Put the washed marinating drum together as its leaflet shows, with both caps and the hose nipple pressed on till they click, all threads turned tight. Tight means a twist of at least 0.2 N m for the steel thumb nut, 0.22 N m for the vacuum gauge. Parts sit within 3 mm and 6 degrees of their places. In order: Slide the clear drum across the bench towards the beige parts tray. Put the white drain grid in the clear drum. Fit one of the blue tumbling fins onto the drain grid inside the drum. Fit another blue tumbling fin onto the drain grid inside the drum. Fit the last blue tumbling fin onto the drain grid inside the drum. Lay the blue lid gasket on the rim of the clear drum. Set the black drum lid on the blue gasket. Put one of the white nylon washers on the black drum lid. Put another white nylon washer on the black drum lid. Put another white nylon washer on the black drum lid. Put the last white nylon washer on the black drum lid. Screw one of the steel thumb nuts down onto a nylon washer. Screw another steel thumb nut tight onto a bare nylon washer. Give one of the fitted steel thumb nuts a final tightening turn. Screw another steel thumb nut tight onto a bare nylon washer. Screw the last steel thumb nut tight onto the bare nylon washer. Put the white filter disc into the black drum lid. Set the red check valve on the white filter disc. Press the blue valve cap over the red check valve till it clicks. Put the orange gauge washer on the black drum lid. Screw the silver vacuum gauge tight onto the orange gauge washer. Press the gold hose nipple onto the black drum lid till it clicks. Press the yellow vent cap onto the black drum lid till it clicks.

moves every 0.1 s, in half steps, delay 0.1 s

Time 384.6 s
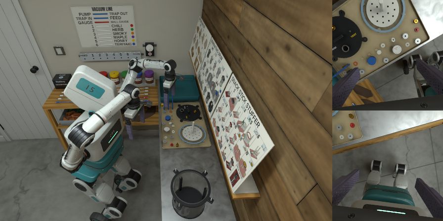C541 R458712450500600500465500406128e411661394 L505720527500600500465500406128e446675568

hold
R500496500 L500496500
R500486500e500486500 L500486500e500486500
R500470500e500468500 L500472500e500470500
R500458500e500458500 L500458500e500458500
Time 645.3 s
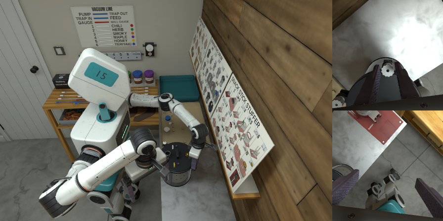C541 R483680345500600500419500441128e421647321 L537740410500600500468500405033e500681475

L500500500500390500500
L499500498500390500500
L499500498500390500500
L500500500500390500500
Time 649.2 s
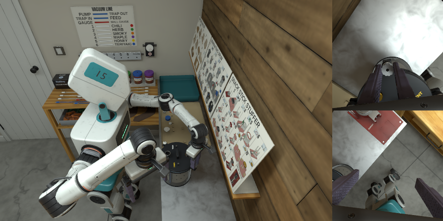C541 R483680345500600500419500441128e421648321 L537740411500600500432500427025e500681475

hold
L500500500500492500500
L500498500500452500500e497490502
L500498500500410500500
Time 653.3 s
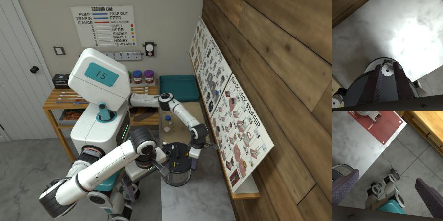C541 R483680345500600500419500441128e421648321 L537740410500600500452500412025e500681475

L500502500500522500500
hold
hold
hold
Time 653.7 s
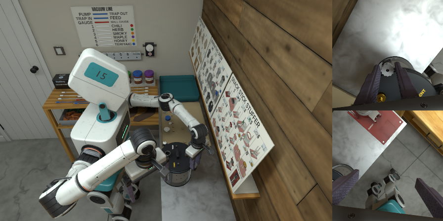C541 R483680345500600500419500441128e421648321 L537741410500600500429500430035e500682475

hold
hold
L502498499500452500500
L502498499500406500500
L500500500500390500500e497488500
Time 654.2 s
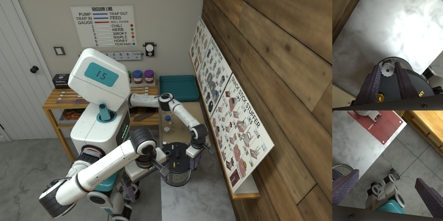C541 R483680345500600500419500441128e421648321 L537740410500600500440500420033e500682475

L500500500500390500500
L500500500500390500500
L500500500500388500500
L500500500500388500500
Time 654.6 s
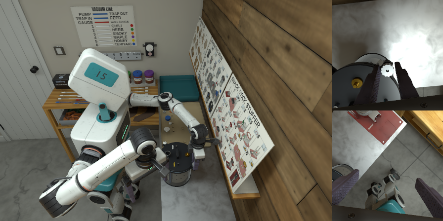C541 R483680345500600500419500441128e421648321 L537741410500600500520500402033e499680475

L500500500500390500500
L500500500500390500500
L500500500500390500500
L500500500500390500500
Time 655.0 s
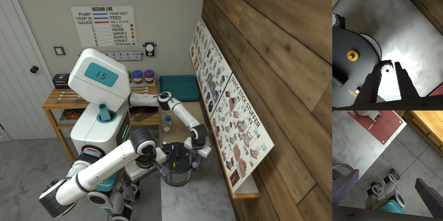C541 R483680345500600500419500441128e421648321 L537741410500600501587500450033e499679475

L500500500499388498500
L500500500499388498500
L500500500500390500500
L500500500498390501500
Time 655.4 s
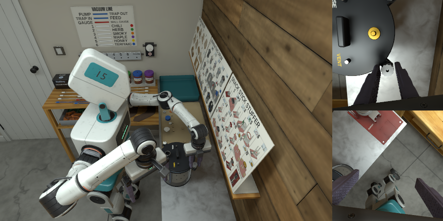C541 R483680345500600500419500441128e421648321 L537741410500600500594500533033e499678475

L500500500500398500487
L500498500500436500500
L499498498500478500500
L500500500
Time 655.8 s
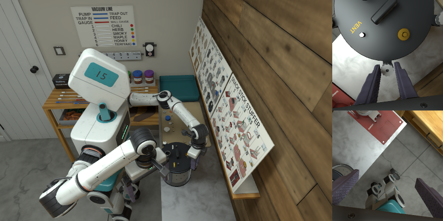C541 R483680345500600500419500441128e421648321 L537741410500600500552500586026e498677475

L500500500500508500500
L500500500500548500494
L500500500500590500500
L500500500500608500500
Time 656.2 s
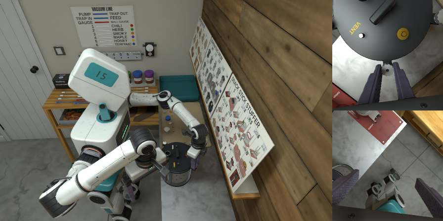C541 R483680345500600500419500441128e421648321 L537741410500600500563500577025e498677475

L500500500500610500500
L500500500500610500500e500498500
L500500500500610500500
L500500500500610500500
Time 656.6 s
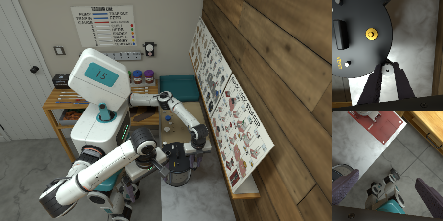C541 R483680345500600500419500441128e421648321 L537741410500600500600500505025e499678475

L501500502500612500500
L501500502500612500500
L501500502500610500500
L501500502500610500500
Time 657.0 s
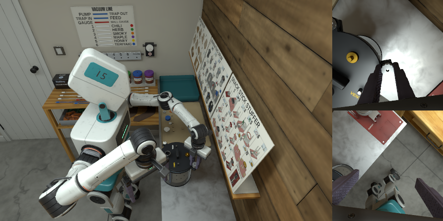C541 R483680345500600500419500441128e421647321 L537741410500600500570500428025e499679475

L502500499500610500500
L502500499500610500500
L502500499500612500500
L502500499500612500500
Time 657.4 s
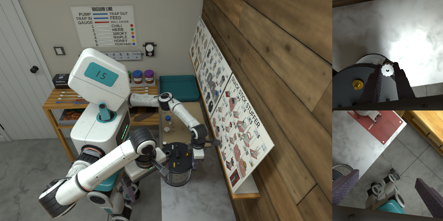C541 R483680345500600500419500441128e421647321 L537741410500600500493500400025e500680475

L502500499500602500510
L502500499500564500508
hold
hold
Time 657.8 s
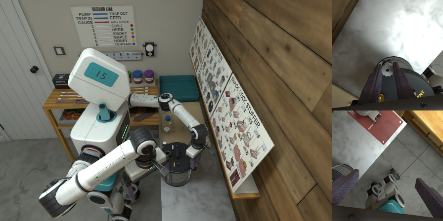C541 R483680345500600500419500441128e421647321 L537741410500600500430500428027e500681475

L499500498500492500500
L500500500500454500500
L500500500500410500500
L500500500500392500500
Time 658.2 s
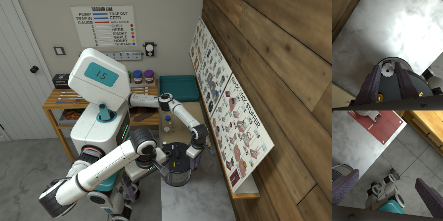C541 R483680345500600500419500441128e421647321 L537741410500600500441500419033e500681475

L498500501500390500500
L498500501500390500500
L500500500500390500500
L502500499500388500500
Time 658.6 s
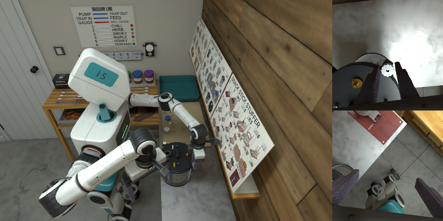C541 R483680345500600500419500441128e421647321 L537741410500600500520500402033e500681475

L500500500500388500500e497488500
L500500500500390500500
L500500500499390498500
L500500500499390498500
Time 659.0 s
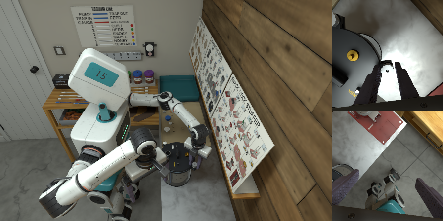C541 R483680345500600500419500441128e421648321 L537741410500600500587500450033e499679475

L500500500500390500500
L499500498500388500500
L499500498500388500500
L500500500500390500500
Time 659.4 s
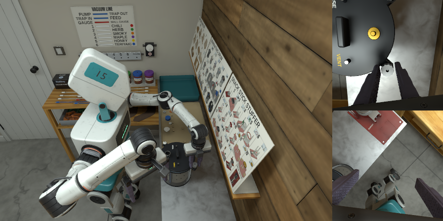C541 R483680345500600500419500441128e421648321 L537741410500600500594500533033e499677475

L501500502500398500467
L500500500500436500500
hold
hold
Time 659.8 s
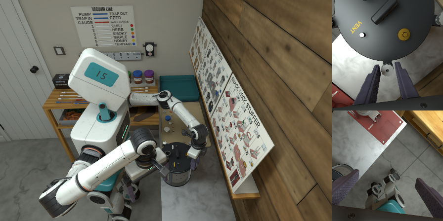C541 R483680345500600500419500441128e421648321 L537741410500600500552500586033e498677474

hold
hold
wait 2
L500500500500546500500
L500500500500594500500
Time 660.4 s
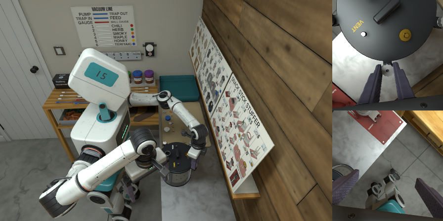C541 R483680345500600500419500441128e421648321 L537741410500600500551500586025e498677474

L500500500500610500500
L500500500500610500500
L500500500500610500500
L500500500500610500500
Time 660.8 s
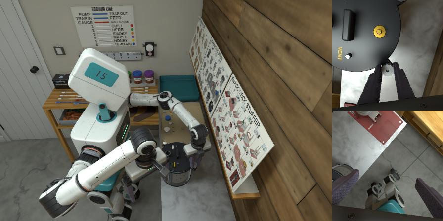C541 R483680345500600500419500441128e421648321 L537741410500600500597500526025e499678475

L500500500500610500500
L500500500500612500500
L500500500500612500500
L500500500500610500500
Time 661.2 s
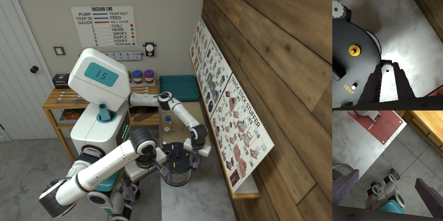C541 R483680345500600500419500441128e421648321 L537741410500600500583500445025e499680475

L500500500500610500500
L500500500500612500500
L500500500500612500500
L500500500500610500500
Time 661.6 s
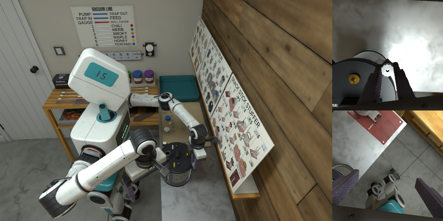C541 R483680345500600500419500441128e421648321 L537741410500600500513500401025e500681476

L500500500500610500500
L502500499500604500510
L502500499500564500508
hold
